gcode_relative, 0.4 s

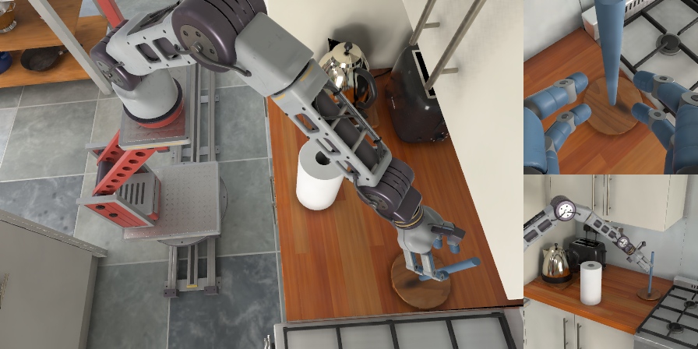R 822 -523 203, 55 -44 -71, -62 -78 0, 43, tips 18 -30 147, 18 30 147, -18 30 147, -18 -30 147. Camera 489 -616 924, -3 41 -91, 99 -8 -7

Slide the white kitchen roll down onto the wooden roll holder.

G91 G1 X14.3 Y-14.0 Z-61.7 A0.5 B0.5 C0.0 S24.9
M100 (thumb) 0.0 10.1 0.1
M100 (index) 0.0 -8.9 0.2
M100 (middle) 0.0 -8.9 0.2
M100 (ring) 0.0 8.9 0.2
